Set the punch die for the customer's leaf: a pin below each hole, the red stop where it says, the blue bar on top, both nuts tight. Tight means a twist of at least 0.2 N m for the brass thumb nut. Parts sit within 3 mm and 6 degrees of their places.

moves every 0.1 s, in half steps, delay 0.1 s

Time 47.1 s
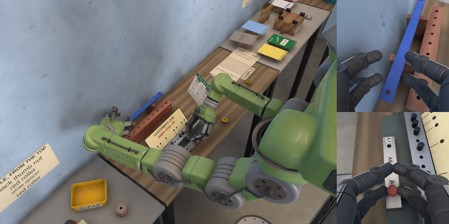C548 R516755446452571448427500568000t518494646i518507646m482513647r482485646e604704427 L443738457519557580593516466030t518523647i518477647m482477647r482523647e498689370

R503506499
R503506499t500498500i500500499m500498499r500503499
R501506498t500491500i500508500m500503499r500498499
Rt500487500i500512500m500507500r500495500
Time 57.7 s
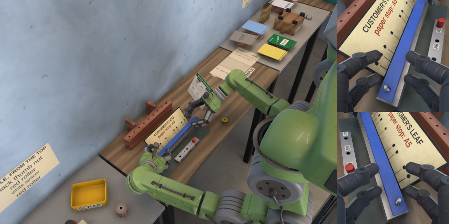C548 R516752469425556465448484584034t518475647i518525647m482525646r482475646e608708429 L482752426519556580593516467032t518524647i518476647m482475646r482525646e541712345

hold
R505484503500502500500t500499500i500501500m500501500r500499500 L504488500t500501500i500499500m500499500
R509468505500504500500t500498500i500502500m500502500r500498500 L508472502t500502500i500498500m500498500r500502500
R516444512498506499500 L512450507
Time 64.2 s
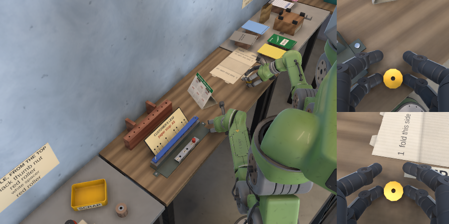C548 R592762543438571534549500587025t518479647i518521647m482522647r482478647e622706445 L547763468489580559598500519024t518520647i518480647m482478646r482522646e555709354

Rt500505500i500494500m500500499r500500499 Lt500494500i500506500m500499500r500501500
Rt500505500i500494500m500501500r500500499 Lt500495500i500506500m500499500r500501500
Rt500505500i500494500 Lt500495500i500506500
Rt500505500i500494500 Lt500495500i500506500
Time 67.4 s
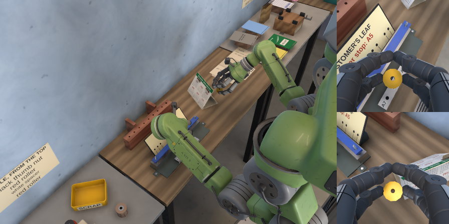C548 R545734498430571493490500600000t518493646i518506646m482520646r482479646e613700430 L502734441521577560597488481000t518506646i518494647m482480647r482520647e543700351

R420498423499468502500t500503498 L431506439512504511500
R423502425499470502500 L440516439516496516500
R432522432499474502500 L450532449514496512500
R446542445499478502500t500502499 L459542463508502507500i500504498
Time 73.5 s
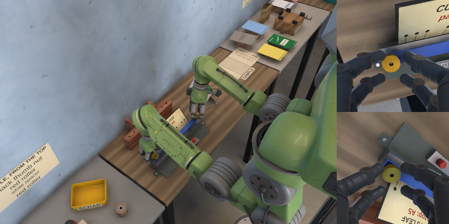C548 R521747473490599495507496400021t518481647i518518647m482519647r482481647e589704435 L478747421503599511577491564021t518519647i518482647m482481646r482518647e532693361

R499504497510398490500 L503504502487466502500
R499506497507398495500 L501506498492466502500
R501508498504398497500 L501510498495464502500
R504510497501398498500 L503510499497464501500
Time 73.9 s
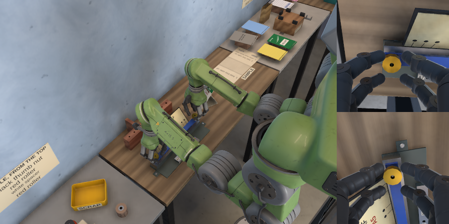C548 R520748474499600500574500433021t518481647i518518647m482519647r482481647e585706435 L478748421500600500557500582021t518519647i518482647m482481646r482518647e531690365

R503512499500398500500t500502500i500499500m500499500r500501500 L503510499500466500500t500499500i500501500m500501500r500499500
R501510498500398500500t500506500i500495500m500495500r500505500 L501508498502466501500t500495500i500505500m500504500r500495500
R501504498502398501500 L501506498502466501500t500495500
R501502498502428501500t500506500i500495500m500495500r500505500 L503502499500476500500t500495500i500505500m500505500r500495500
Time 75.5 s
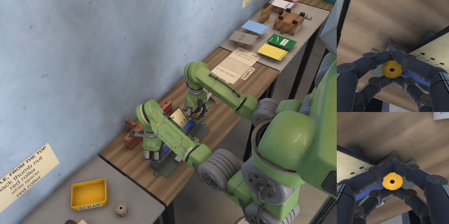C548 R521751473500600500593500536000t519493646i518507646m482506645r482493646e584711435 L478752421500600499523501597000t519506646i518490645m482493646r482505646e531689365

R502496497500558500500t499513494 L502496497502558501500
R500496496499598502500 L502496497502598501500i500512495e497522501
R500496496501616503500 L502498497500614500500t499490495i500514494m500515493r500485492
R500496496500620500500 L502498497500618500500t499489494i500516493m500517492r500483491
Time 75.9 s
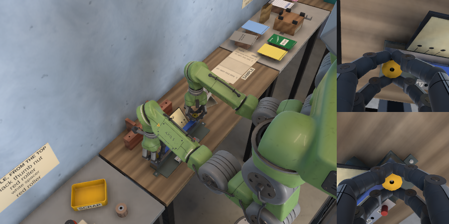C548 R521751473500600500600500498000t519496645i518504645m482506645r482494645e585710435 L478751421500600500559500581000t519505646i518490646m482493646r482506646e531692364

R499496497500620500500 L502498497500618500500t499488494i500518492m500519491r500481490
R499498497500620500500 L499498497500618500500t499488494
R501498498500618500500 L501498498500618500500r500481490e495522504
R500498500500616500500 L501500498500618500500m500518490
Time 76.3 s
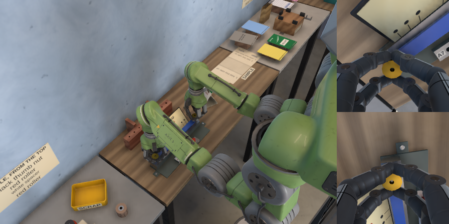C548 R521751473500600500560500420000t520497645i518504645m482505645r482494645e586706434 L478752421500600500600500506000t520504646i518490645m482494646r482505646e531695365

R500498500500618500500 L501500498500618500500
R502498501500618500500 L501498498500616500500
R502498501500618500500 L501498498499616502500
R502498501500618500500 L500498500499618502500
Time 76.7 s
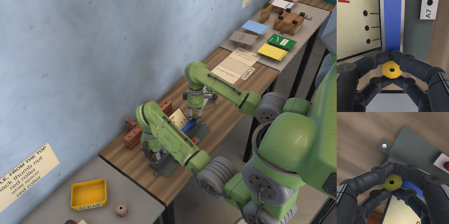C548 R520751473499600500477500403000t520497645i518504645m482506645r482494645e586702434 L478752421500600500569500427000t520504646i518490646m482495646r482505646e531700365

R504498500500616500500 L502498501500618500500
R504498500500618500500 L503498499500618500500
R504498500498618499500 L503498499500618500500
R505496498498618499500 L503498499499618502500
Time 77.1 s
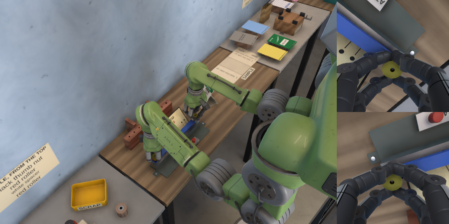C548 R520752473499600500410500456000t520497644i518504645m482506645r482494645e587698434 L478752421500600500487500401000t520503646i518490646m482495646r482506646e530703365

R505498498500618500500 L504498500499618502500
R505498498500618500500 L504498500500618500500
R506496497500616500500 L504498500498618499500
R506496497500616500500 L504498500499616502500
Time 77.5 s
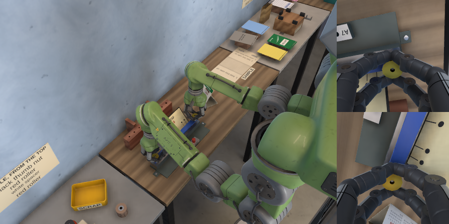C548 R520751474500600500409500542000t520497644i518504645m482506645r482494645e587693434 L478752421500600500415500447000t520503646i518491645m482495646r482506646e530706366

R506498497499618502500 L504498500500618500500
R506496497499618502500 L505498498500618500500
R505496496498618499500 L504496497500618500500
R505496496498618499500 L504496497500618500500
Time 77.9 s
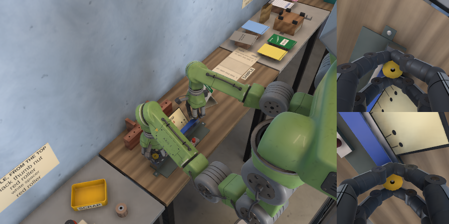C548 R520751474499600500474500597000t520497644i518504645m482506645r482494645e587688433 L478752421500600500405500532000t520503645i518491645m482497645r482503645e529709367

R506496494500618500500 L504496497502616501500
R506496494500616500500t499508496m500483492 L504496497502616501500m500514492r500484491
R503496495500618500500t499501499i500493496m500492496r500508496 L504496497500618500500t499497497i500509495m500506496r500493495
R503496495500588500500t499491501i500506500m500505500r500495500 L504496497500590500500t499508500i500498500m500492501r500507500
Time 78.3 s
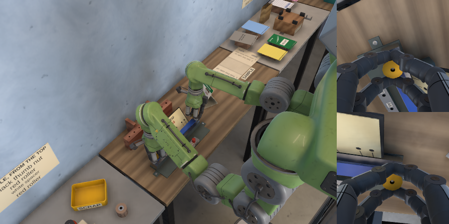C548 R521752474500600500558500581000t520497644i518504645m482506645r482494645e587684434 L478752421500600500464500593000t520503645i518491645m482497644r482503645e529712367

R503496495502500501500t499485502i500513501m500512501r500488501 L504496497500502500500t499514501i500492501m500485502r500514501
R503496495502420501500t499485502i500514501m500513502r500487501 L503496499502420501500t499514501i500491501m500484502r500516502
R503496495500388500500t499487502i500513502m500512502r500487502 L503496499502386501500t498512501i500491501m500486502r500515502
R503500499500380500500t499496501i500508501m500504501r500495501 L501500498500380500500t499505501i500496501m500495501r500507501
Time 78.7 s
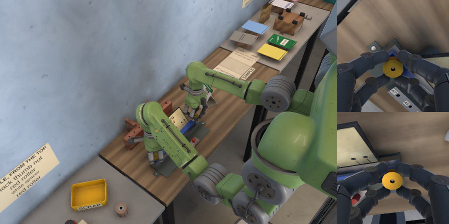C548 R521751473500600501565500576013t519485646i518514646m482515646r482486646e587683433 L478751421500600500473500596014t519515646i518485646m482486646r482513646e529712367

R502500501500380500500t500501500i500501500r500499500 L500500500500382500500t499500500i500499500r500501500
R502500501500382500500r500502500 L500500500500382500500t500498500i500501500m500502500r500498500
R500500500500382500500m500499500 L500498500500382500500
R500498500500382500500i500498500 L501498498501382498500
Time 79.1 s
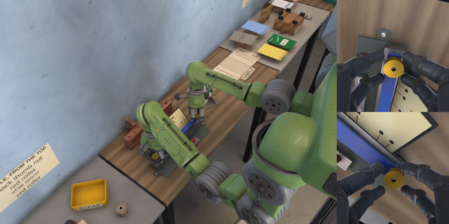C548 R521751473500600500482500598022t519481647i518520647m482519647r482481647e588686433 L478752421499600500408500540022t518519646i518481647m482481647r482519647e530708367

R501498498500382500500i500499500 L501498498503382499500
R503498499500382500500 L502498497500382500500
R503498499500384500500 L501498498500384500500
R501500498500382500500 L501500498500384500500
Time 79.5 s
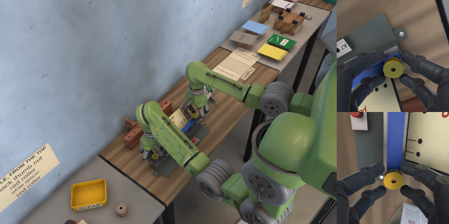C548 R521751474500600500413500549020t519482647i518518647m482518647r482482647e587690433 L478751421500600500411500454021t518518646i518482646m482482647r482518647e530704366

R501500498500382500500 L501498498500382500500
R500498500500382500500 L501498498500382500500
R500498500502382501500 L501498498502382501500
R501498498502384501500 L502498497502382501500
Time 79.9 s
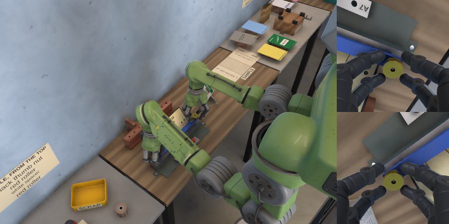C548 R521751474500600499407500463020t519482647i518518647m482518647r482482647e587693434 L478751421500600500479500402021t518518646i518482646m482482647r482518647e530699366

R502500497500384500500 L502498497501384498500
R502498497500382500500 L501498498501384498500
R501498498502382501500 L503500499500382500500
R501498498502382501500 L504500497500382500500
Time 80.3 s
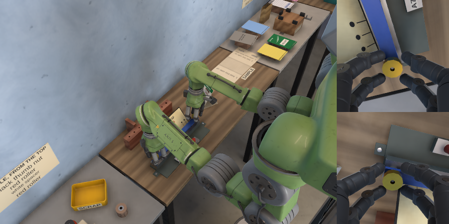C548 R521751473500600500469499405020t519482647i518518647m482518647r482482647e587697434 L478751421500600500562500421021t518518646i518482646m482482647r482518647e531695365

R501500498501382498500 L504498497500382500500
R502498497501382498500 L503498499502382501500
R502498497500382500500 L503498499502382501500
R504498497500382500500t500501500i500499500m500499500r500501500 L503498499500382500500t500499500i500501500m500502500r500499500
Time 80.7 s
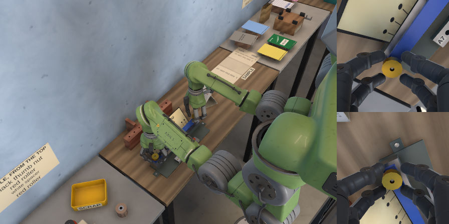C548 R520751473500600500554500416020t519482647i518518647m482518647r482482647e586700434 L478752421500600500600500498021t518518646i518482646m482482647r482518647e531690365

R503500499500384500500 L501498498500384500500t500495499i500507498m500508498r500493498
R503500499500384500500t500504500i500496500m500496500r500504500 L503498499500384500500t500497500i500503500m500503500r500497500
R503498499500382500500t500505500i500495500m500495500r500505500 L503498499500382500500t500496500i500504500m500505500r500496500
R503498499501398503500t500505500i500495500m500495500r500505500 L503498499500398500500t500497501i500498501m500503501r500497501
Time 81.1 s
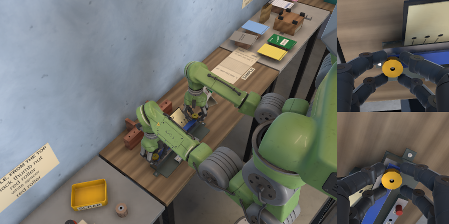C548 R521751473500600500599500488018t519483647i518517647m482517647r482483647e586704434 L478752421500600500565500576013t518515646i518486646m482487646r482514646e531685365

R501500498499440502500t500505500i500495500m500494500r500506500 L501498498502440501500t500496500m500504500r500496500
Rt499500500i500495500m500494500r500506500 L501498498t501500500m500505500r500496500
R502498497t500499500i500495500m500494500r500506500 L501498498500498500500t500501500m500505500r500495500
Ri500500499m500494500r500506500 Lm500505500
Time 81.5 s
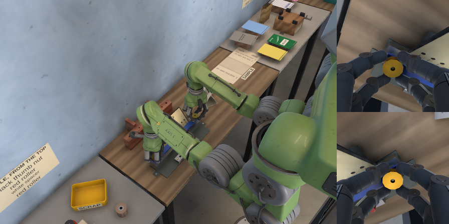C548 R521751473500600500593501536007t519489647i518512647m482511647r482490647e585708435 L478752421500600500522500598013t518513647i518484647m482490647r482511646e531683364

Rt500503499i500496498m500497498r500503498 Lm500500499r500495500
R501500498502514501500t500508497i500489495m500491495r500510495 L503498499500514500500t500499500i500501500m500502499r500499500
R501500498503558499500t499513495i500482492m500485491r500517491 L501500498500558500500t500494498i500507498m500508497r500494497e499518502
R501498498500600500500t499513494i500481491m500483491r500518490 L501500498500600500500t500493497i500510497m500511496r500492496
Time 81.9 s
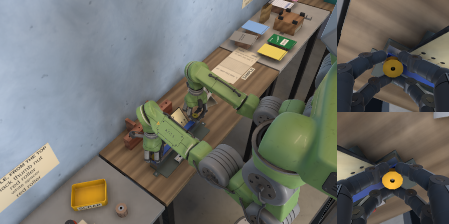C548 R521751473499600500595500532005t519489646i518510646m482507646r482493646e585708435 L478752421500600500526500597014t518514647i518484647m482492647r482507647e531683365

R501498498500616500500r500517491e500486500 L502500497500616500500t500493497i500510496m500511495r500490495
R501496498500618500500t500512494i500483491m500483491r500517490 L501498498500616500500t500494497i500510496m500512494r500489494
R501496498500618500500r500517491 L501498498500618500500t500493497i500511495m500513494r500487494
R501498498500618500500 L501498498500620500500t500491496i500512494m500515492r500485492
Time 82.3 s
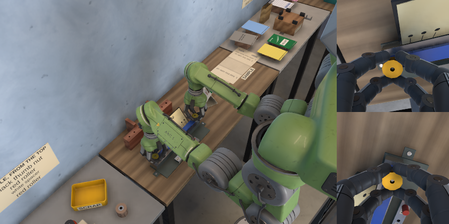C548 R520752473500600500583500445000t519491645i518507645m482506645r482494646e586704434 L478752421500600500592500539005t519510645i518489645m482495646r482507646e531689365

R501496498500618500500 L501498498500618500500t499490496i500514494m500517492r500483492
R503496499502618501500 L501496498500616500500i500515494m500518491r500482491
R502496501502618501500e500488500 L503496499502618501500t499491496e496506503
R503496499500618500500 L503498499502618501500t499490495i500515493m500519490r500481490
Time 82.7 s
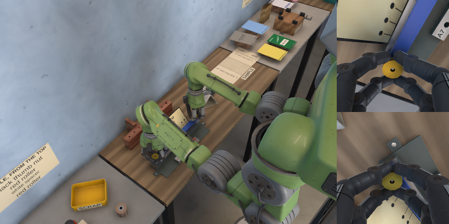C548 R520752473500600500521500402000t519492645i518507645m482506645r482494646e586701434 L478752421500600499593500463002t519508645i518490645m482496646r482507646e531691365

R503496499499618502500 L503498499500618500500i500515493
R504496500499618502500 L503496499500618500500
R504496500500618500500 L503496499500618500500
R504496500500618500500 L503498499500618500500
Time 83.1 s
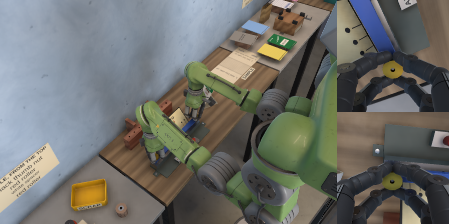C548 R520752474500600500438500422000t519492645i518507645m482506645r482494646e587698434 L478752421500600500531500405000t519507644i518491645m482496646r482507646e531693365

R505496498500616500500 L503496499499618502500
R505496498500616500500 L503496499499618502500
R505496498500618500500 L503496499500618500500
R504496497500618500500 L503496499500618500500
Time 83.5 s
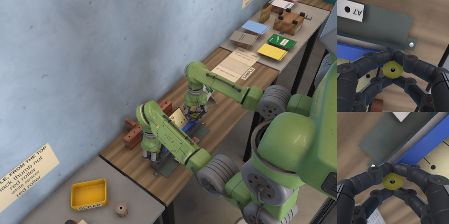C548 R520752474500600500400500498000t519493645i518507645m482506645r482494645e587693434 L478752421500600500446500416000t519507644i518491645m482496646r482507646e531697365

R504496497500618500500 L503496499500618500500
R505496496500618500500 L503496499500618500500
R505496496502618501500 L503496499500618500500
R505496496502616501500 L503496499499616502500
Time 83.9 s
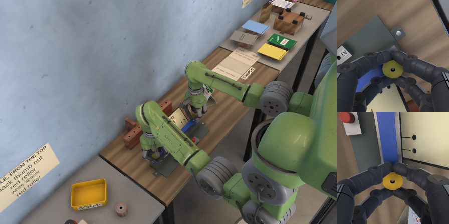C548 R520752474500600500436500576000t519493645i518507645m482506645r482494645e587688434 L478752421500600500401500489000t519507644i518491645m482496646r482507646e530701365

R505496496499616502500 L504496497499616502500
R504496497499618502500 L504496497500618500500
R503496495500618500500 L504496497500618500500
R503496495500618500500t499510496i500484492m500484492 L504496497500618500500t500492496m500517491r500482491
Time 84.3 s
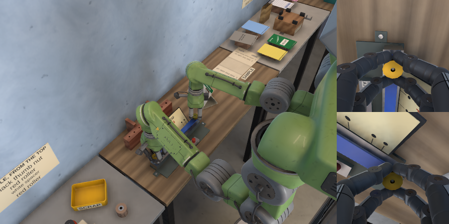C548 R521752474500600500518500598000t519493645i518507645m482506645r482494646e587684433 L478752421500600500428500569000t519507644i518491645m482496646r482507646e530704366

R502496497500618500500t499504498i500491496m500492496r500508496 L504496497499618502500t500497498i500507496m500508495r500490495
R502496497500588500500t499495501i500503500m500505500r500495500e493488505 L504496497500588500500t499506501i500497500m500494499r500503499e492538509
R502496497502500501500t499490501i500510501m500512501r500488501 L503496499500502500500t499511502i500491502m500487501r500511501
R502496497500420500500t499490501i500511501r500488501 L503496499500422500500t499510502i500491502m500487501
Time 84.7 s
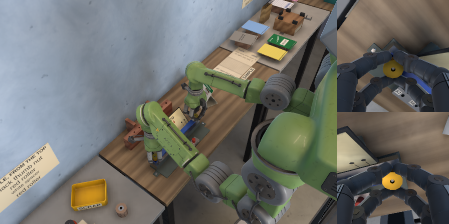C548 R521752473500600500583500556002t519491646i518509646m482507645r482493646e587680434 L478752421500600500499500600003t519509645i518490645m482495645r482507646e529709367

R504496497500388500500t499491501i500510501m500510502r500489501 L504498497500386500500t499509502i500492502m500488502r500510502
R503498499500384500500t500497501i500504501m500504501r500495501 L503500499500382500500t500503501i500496501m500495501r500504501
R502500501500382500500r500499500 L500500500500382500500i500499500r500502500
R502500501500382500500t500502500i500499500 L500498500500382500500t500499500i500501500
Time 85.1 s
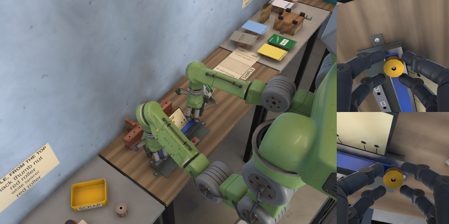C548 R521751473500600501527499596023t518480647i518519647m482518647r482481647e587683433 L478752421500600500434500575023t518520647i518481647m482481647r482518647e530707367

R502500501500382500500 L500498500500382500500m500501500
R501498498500382500500 L500498500500382500500
R501498498500382500500 L501498498500382500500e500488500
R501500498500382500500 L502498497502382501500
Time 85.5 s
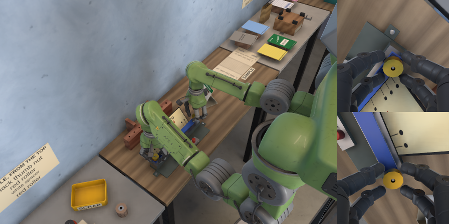C548 R521751474500600500442499582021t518482647i518519647m482518647r482481647e587687433 L478752422500600500400500497021t518519647i518482647m482482647r482518647e530703366

R503498499501382498500 L501498498500382500500
R502498501501382498500 L501498498500382500500
R500500500500382500500 L499498497500382500500
R501500498500382500500 L501500498500382500500
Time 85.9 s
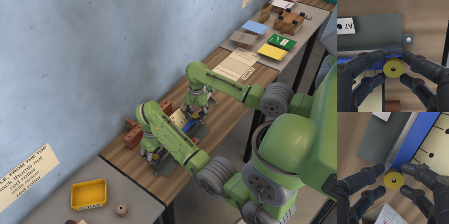C548 R521751474500600501400500507021t518482647i518519647m482518647r482481647e587691434 L478751421500600500439500421021t518519647i518482647m482482647r482518647e530700366

R501498498500382500500 L502500497500382500500
R499498497500382500500 L504498497502382501500
R499498497500382500500e496506503 L501498498502384501500e500488500
R502498497501382498500 L501498498500384500500
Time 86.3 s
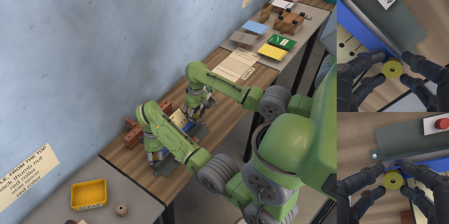C548 R520751474500600500431500427021t518482647i518519647m482518647r482481647e587694434 L478752421500600500523500403021t518519647i518482647m482482647r482519647e531695365

R502500497501382498500 L501498498500382500500
R501500498500382500500 L504498497500382500500
R503498499500382500500 L504498497502382501500
R503498499500382500500e497508501 L503498499502382501500e500490500
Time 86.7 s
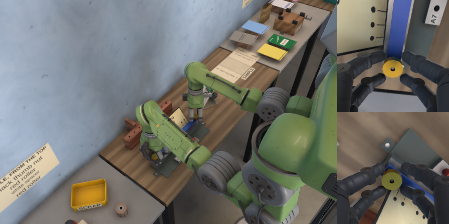C548 R520751473500600500513500401021t518482647i518519647m482518647r482481647e586697434 L478752421500600499589500455021t518519647i518482647m482482647r482519647e531691365

R502498497500382500500e497498501 L503498499500382500500e499502502
R504498497500382500500t500501500i500498500m500499500r500502500e497494501 L503498499500382500500t500498500i500501500m500501500r500499500e498506503
R503498499500382500500 L503498499502382501500
R503498499500384500500t500505500i500496500m500496500r500504500e496504503 L503498499502382501500t500495500i500504500m500504500r500496500e499492502
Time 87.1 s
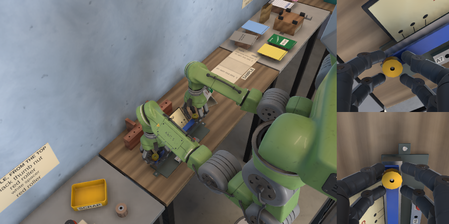C548 R521751473500600500585500447020t518482647i518518647m482518647r482482647e586697434 L478752421500600500591500541020t518518647i518482647m482482647r482518647e531691365

R503498499500382500500t500506500i500494500m500495500r500505500e497498501 L503500499500382500500t500494500i500506500m500505500r500495500e498502503
R503498499502398501500t500506500m500494500r500505500 L503498499500398500500t500494500m500505500r500495500
R503500499500442500500t500501500i500494500m500494500r500505500 L501498498500442500500t500494500i500506500m500506500r500495500
Ri500494500m500494500r500505500e482586508 L501500498t500499499i500501500m500506500r500495500
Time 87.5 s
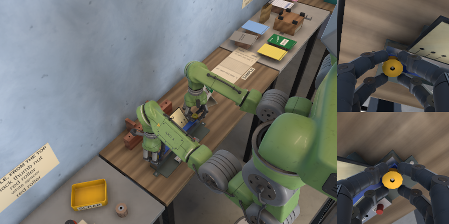C548 R520751473500600500597500525009t518488647i518513647m482513647r482486647e586702434 L478751421500600500530500595010t518513647i518487647m482487647r482514647e531690365

R502498497500494500500i500494500m500494500r500505500 L501498498500498500500m500506500r500495500
R503498495t500502499i500497499m500497499r500502499 L504498497m500501500r500495500
Rt500508497i500490495m500491496r500509496 Lr500494500
Rt500513494i500483491m500486492r500514492 Lt500496499i500506498m500506498r500495498
